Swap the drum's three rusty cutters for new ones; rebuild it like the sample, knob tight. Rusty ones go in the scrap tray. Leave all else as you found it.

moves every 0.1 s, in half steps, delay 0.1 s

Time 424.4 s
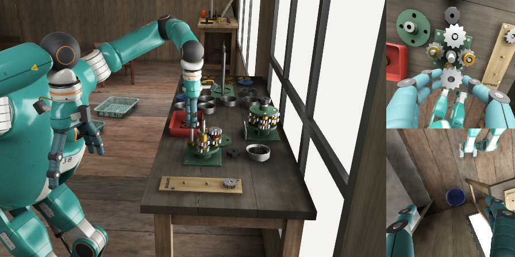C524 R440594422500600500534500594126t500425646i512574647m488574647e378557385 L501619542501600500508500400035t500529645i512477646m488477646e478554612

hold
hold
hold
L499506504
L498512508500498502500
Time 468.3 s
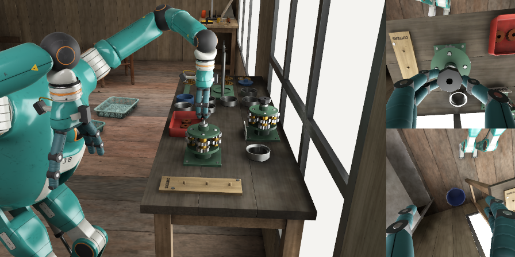C524 R440594421500600500533500594126t500425646i512574647m488574647e378557385 L511611542500600500519500598037t500527645i512472646m488473646e476544608

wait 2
L500502502
L499508504502500498500
L500512502
L500514500
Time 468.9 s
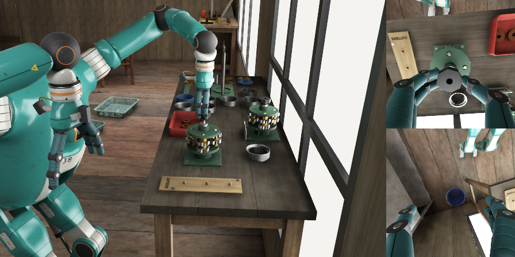C524 R440594422500600500533500594126t500425646i512574647m488574647e378557385 L511612543500600500519500598037t500527645i512473646m488473646e476544608

L500514500
L500512500500502500500
L500508500500514500500
L502502500500532500500
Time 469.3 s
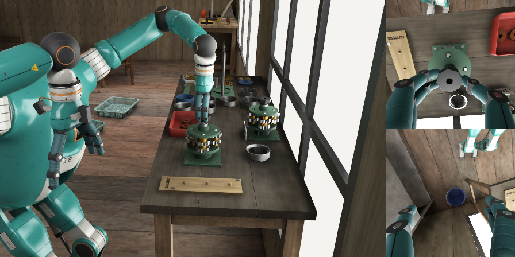C524 R440594422500600500533500594126t500425646i512574647m488574647e378557385 L511615543500600501520499598037t500527645i512473646m488473646e476545608

L502502500500562500500
L502502500500590500500
L502502500500600500500e504508499
L502502500500602500500
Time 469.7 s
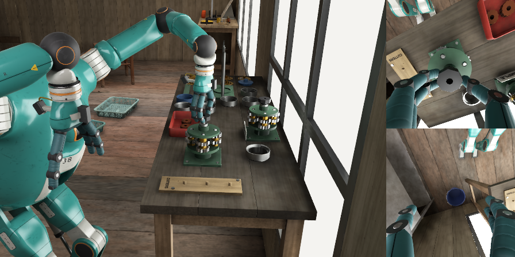C524 R440594421500600500533500594126t500425646i512574647m488574647e378557385 L511615543500600500560500580037t500527645i512473646m488473646e477547609

L502502500500604500500
L502502500502604500500
L502502498502604500500e505504495
L502502498500604500500
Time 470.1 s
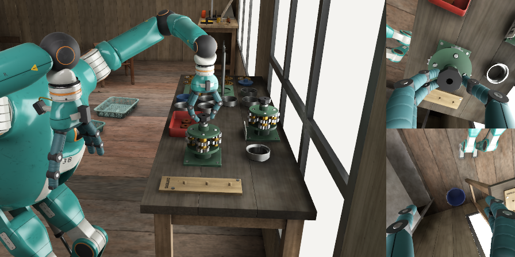C524 R440594421500600500534500594126t500425646i512574647m488574647e378557385 L511615542500600500599500515037t500527645i512473646m488473646e478549609

L502502498500604500500
L502502500500604500500
L502502500500602500500e502504500
L502502500500604500500
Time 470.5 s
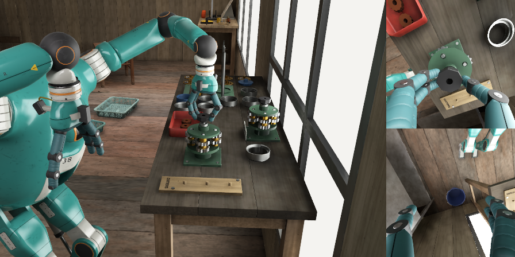C524 R440594422500600500533500594126t500425646i512574647m488574647e378557385 L511615542500600500580500441037t500527645i512473646m488473646e479551609

L502502500500604500500
L502500500500598500500
L502496500500574498500
L502492500500546498500
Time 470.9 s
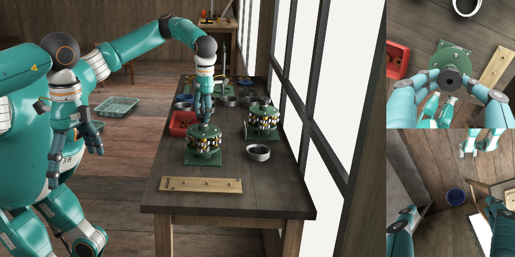C524 R440594421500600500533500594126t500425646i512574647m488574647e378557385 L511615542500600500517500401037t500527645i512473646m488473646e479553610

L502492498500522500500e498494498
Le497488495
hold
L502492500500500498500
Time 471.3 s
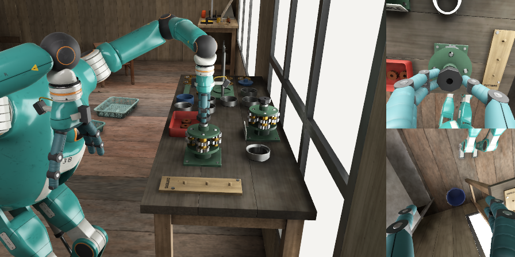C524 R440594422500600500533500594126t500425646i512574647m488574647e378557385 L511615542500600500495500400037t500527645i512473646m488473646e479552609

hold
Lt500486496i500512497m500511498
L502496498t500495499i500504499m500504499
L502500498t500501500i500499500m500499500
Lt500502500i500498500m500498500
Lt500503500i500497500m500497500
L502500500500494500500t500504500i500496500m500496500
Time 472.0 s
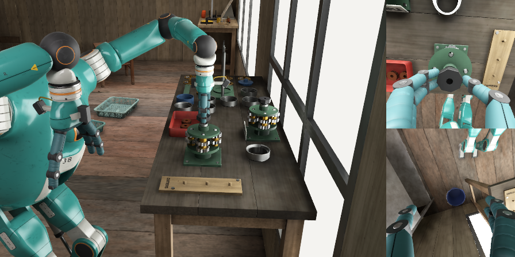C524 R440594422500600500533500594126t500425646i512574647m488574647e378557385 L511615542500600500495500400042t500530645i512471646m488471646e479552609

L504500503500486500500t500513500i500488500m500487500
L517500516500472500500t500520500i500481500m500480500
L530498532500458500500t500520500i500481500m500480500
L517498556500448500500m500487500
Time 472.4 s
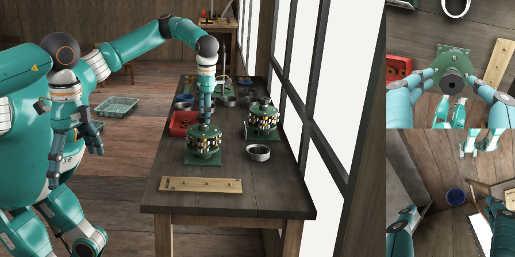C524 R440594421500600500533500594126t500425646i512574647m488574647e378557385 L514615544500600500510500401072t500545645i512456647m488456647e479552610

L496500564500446500500t500506500
L471500521500452500500m500498500
L453500470500460500500
L435500457500464498500i500499500
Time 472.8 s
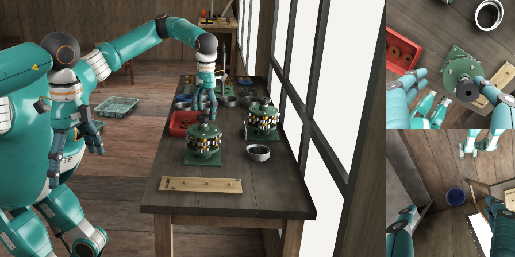C524 R440594422500600500533500594126t500425646i512574647m488574647e378557385 L511615552500600500547500412090t500554645i512448646m488447647e475553617

L424500473500466500500
L425500506500464502500t500497501e479492522
L441500531500464502500t500494501e468496537
L472502548500462500500t500491501
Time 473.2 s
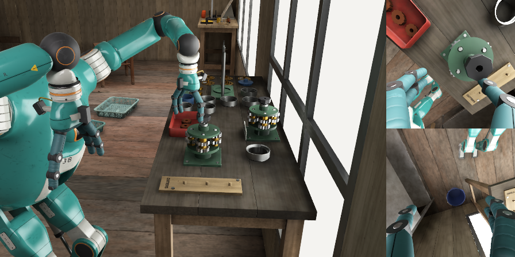C524 R440594421500600500534500594126t500425646i512574647m488574647e378557385 L496615548500600500568500427097t500561645i512447647m488447647e473551618

L508502554500460500500t500490501
L543504539502458500500
L556504507502460502500
L551502467500462500500t500504500
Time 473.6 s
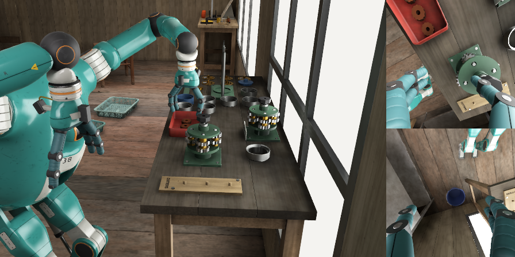C524 R440594422500600500533500594126t500425646i512574647m488574647e378557385 L498615556500600500586500449083t500547646i512447646m488447647e468553625

L538502440500462500500t500507500
L511500423500464500500t500508499
L478500414500466500500t500506499e530474439
L452500434498466500500
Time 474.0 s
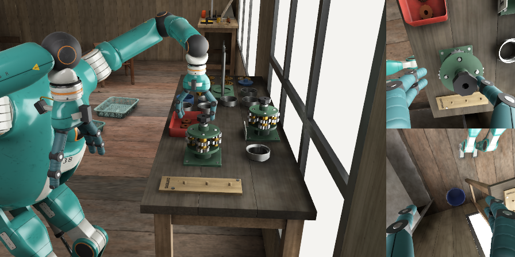C524 R440594422500600500533500594126t500425646i512574647m488574647e378557385 L504615544500600501597500476093t500557645i512447646m488447647e475551614

L438500463498466500500t500498500
L441500499500466500500t500495501
L454502526500464500500t500492501
L484502552502458502500t500492501
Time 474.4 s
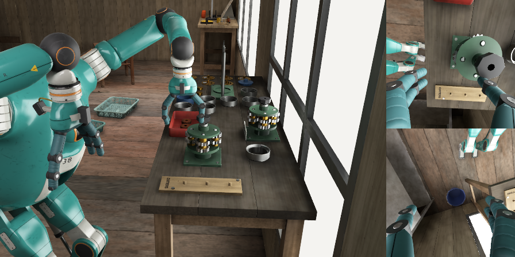C524 R440594421500600500534500594126t500425646i512574647m488574647e378557385 L492615536501600499600499499093t500558645i512447646m488447647e477547609

L517504560502456502500t500498500
L548506534500458502500t500503500
L567504503500460500500t500505500
L566502466500462500500t500508500e525490454
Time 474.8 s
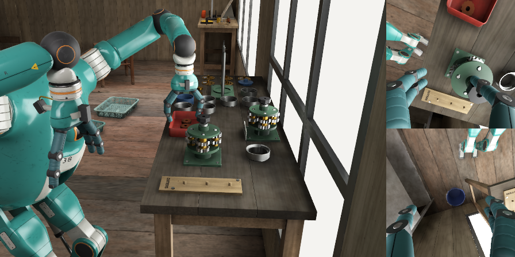C524 R440594422500600500533500594126t500425646i512574647m488574647e378557385 L496615545500600500595500530083t500547646i512447646m488447647e473549616

L557500438500464500500t500508500
L528500420500466500500t500502500
L499502422500466500500
L471500441498466500500t500496500
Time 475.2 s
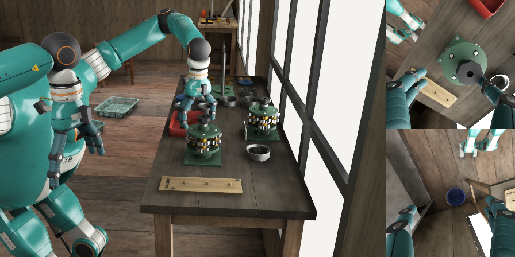C524 R440594421500600500534500594126t500425646i512574647m488574647e378557385 L505616533500600501583499556095t500560645i512447646m488447647e479547604

L452500464498464500500t500494501
L449502500500462500500t500492501
L456504538502460502500t500493501
L491504555500460502500e479498543
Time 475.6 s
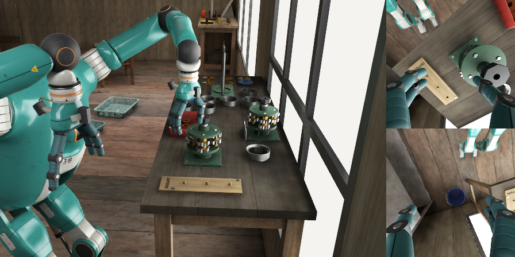C524 R440594421500600500534500594126t500425646i512574647m488574647e378557385 L497616527501600500566499575086t500550646i512447646m488447647e481544598

L528504552500460502500t500503500
L558504536500460500500t500507499
L579502515500462500500t500509499
L587500480498466498500t500508499
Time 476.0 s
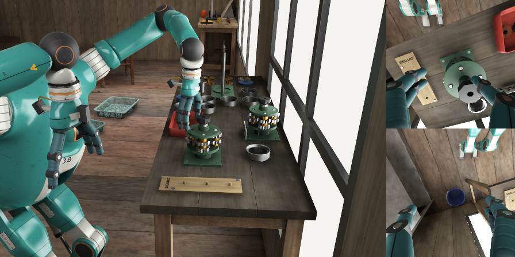C524 R439594422501600500533500594126t500425646i512574647m488574647e378557385 L502616537500600501540499592089t500553646i512447646m488447647e477544606

L571504451500468500500
L539502436500466498500
L510500437500468498500t500496501
L496500456498480500500t500493501
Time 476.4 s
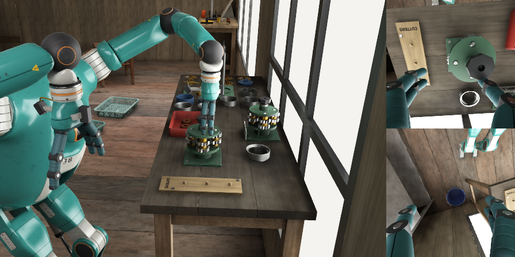C524 R440594421500600500534500594126t500425646i512574647m488574647e378557385 L515616527501600501515499599097t500561644i512447646m488447647e482545595

Lt500492501
Lt500495501
Lt500497501
hold
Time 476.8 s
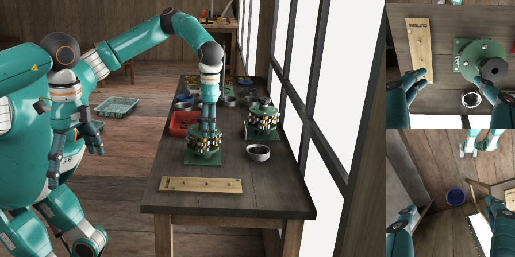C524 R440594422500600500533500594126t500425646i512574647m488574647e378557385 L514616523500600500509500600088t500553646i512447646m488447647e484545590

L494500499t500497500i500505500m500504500
L470502488t500490499i500512500m500511499e493484495
L443504487i500512500m500511500e490482498
L434502516t500493500i500512500m500512500
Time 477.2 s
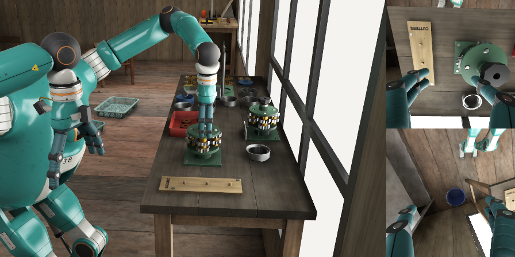C524 R440594422500600500534500594126t500425646i512574647m488574647e378557385 L510617522500600500509500600075t500546646i512454647m488454646e483543590

L445500554t500496500i500512500m500512500
L474498579t500496500i500512500m500512500
L508500585t500492500i500512500m500512500
L544500568t500488500i500511500m500512500
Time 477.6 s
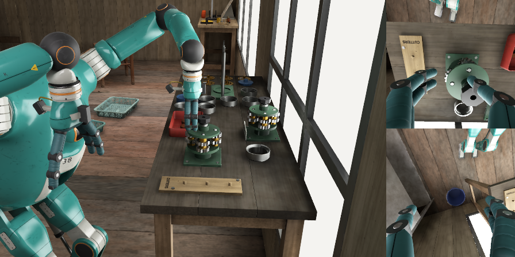C524 R440594422500600500533500594126t500425646i512574647m488574647e378557385 L501617534501600500509500600055t500540645i512468647m488467647e478542601

L563500545t500488500i500505500m500505500
L543500521502500500500t500499500i500504500m500505500
L517500505502506498500t500498499i500502499m500504499
L504500499500524498500t500488496i500511496m500513496
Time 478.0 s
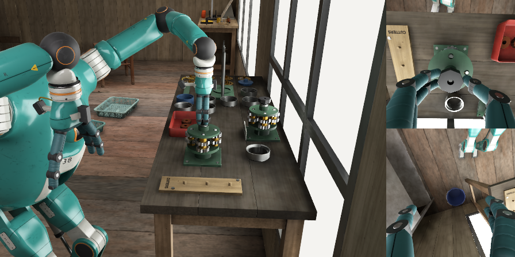C524 R440594421500600500534500594126t500425646i512574647m488574647e378557385 L510616542500600500510500600041t500532646i512474647m488473647e477546608

L502500500500544500500t500477492i500519493m500519493e500498498
L502500500502558500500t500475491i500522493m500520493
L502500500502564500500t500475492i500523493m500521493
L502498500500566500500i500523492
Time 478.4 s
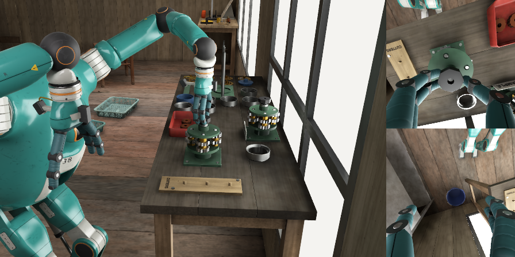C524 R440594421500600500534500594126t500425646i512574647m488574647e378557385 L511617542500600500543500590037t500529644i512475646m488475646e477546608

L502498500500568500500m500521493
L500500500500568498500
L502498502500566498500
L502498502502568500500e500500500
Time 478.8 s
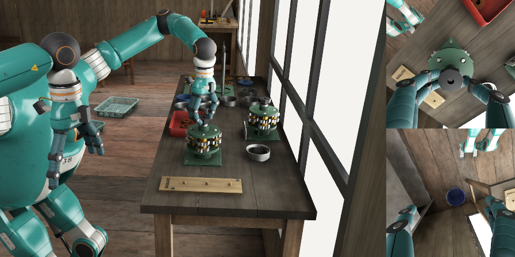C524 R440594421500600500533500594126t500425646i512574647m488574647e378557385 L511617542500600500581500559037t500529645i512475646m488475646e478548609

L502500502502568500500
L502498502500568500500
L502498502500568500500
L502498500500570498500
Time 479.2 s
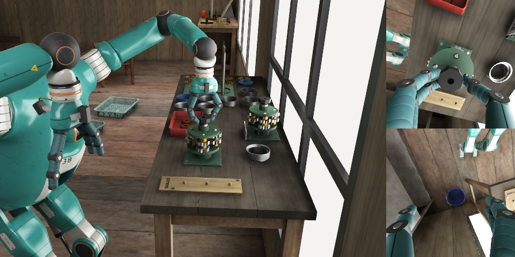C524 R440594421500600500533500594126t500425646i512574647m488574647e378557385 L511617542500600500599500514036t500529645i512475646m488476646e478549609

L502498502502566498500
L503500505502550500500i500525492e500498500
L503500505500536500500
L500500502500496500500
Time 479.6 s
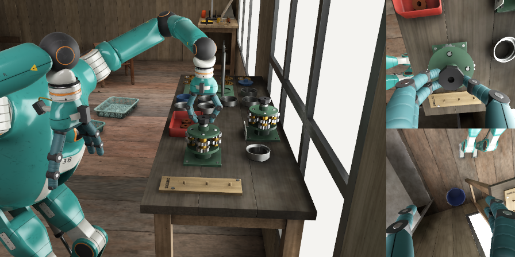C524 R440594421500600500534500594126t500425646i512574647m488574647e378557385 L510617541500600500597500476036t500529645i512474647m488478646e478550609

hold
hold
hold
hold
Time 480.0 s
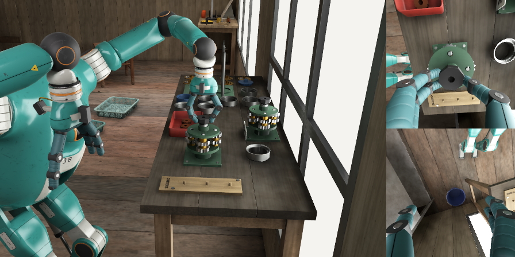C524 R440594421500600500533500594126t500425646i512574647m488574647e378557385 L510617541500600500598500481035t500529645i512474647m488478646e478550609

L500500502500500500500
hold
Li500525491m500517494
hold
Lt500478493i500523492m500516495
Lt500490497i500511497m500507498
L502500502t500501500i500499500m500499500
Lt500502500i500498500m500498500
Lt500502500i500497500m500497500
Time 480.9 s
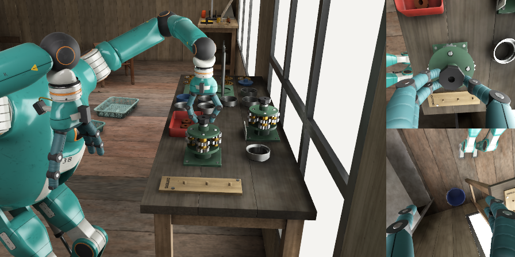C524 R440594421500600500533500594126t500425646i512574647m488574647e378557385 L510617541500600500598500481037t500530645i512474647m488477646e478550609

Lt500503500i500497500m500497500
L500498502t500510500i500490500m500487500
L500490500t500516501i500483500m500476500
L500478498500502500500t500512501i500486500
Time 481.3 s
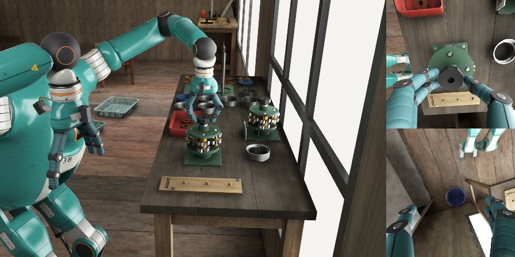C524 R440594422500600500533500594126t500425646i512574647m488574647e378557385 L510617542500600500598500481047t500535645i512469647m488472646e478550609

L500466498t500506500m500490499
L498458498m500499500
L482452500
L456450504
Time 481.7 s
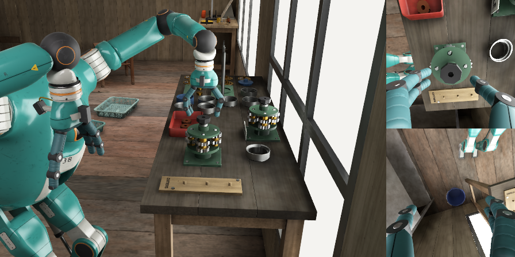C524 R440594421500600500533500594126t500425646i512574647m488574647e378557385 L510610542500600500598500480074t500546645i512455647m488453646e477548609

L423450507
L396454510e465480534
L400462509
L421472507
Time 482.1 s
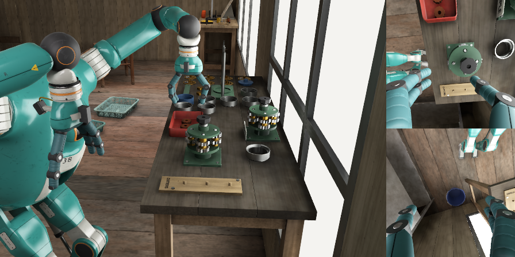C524 R440594422500600500533500594126t500425646i512574647m488574647e378557385 L495599543501600500598499480074t500546645i512455647m488454647e472544615

L455486503
L484498501
L498504500
hold
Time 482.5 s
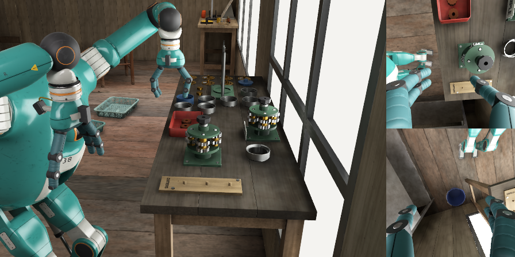C524 R440594421500600500534500594126t500425646i512574647m488574647e378557385 L484595544500600500598500480074t500546645i512455647m488454647e469543618

hold
hold
hold
hold
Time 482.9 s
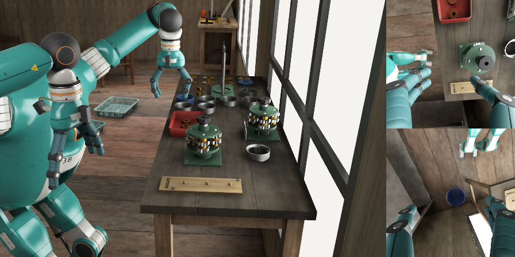C524 R440594422500600500533500594126t500425646i512574647m488574647e378557385 L484596544500600500598500480074t500546645i512455647m488454647e469543617

hold
hold
hold
hold
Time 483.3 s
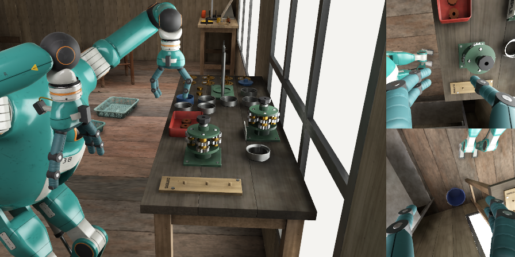C524 R440594422500600500533500594126t500425646i512574647m488574647e378557385 L484596544500600500598500480074t500546645i512455647m488454647e469543617

done
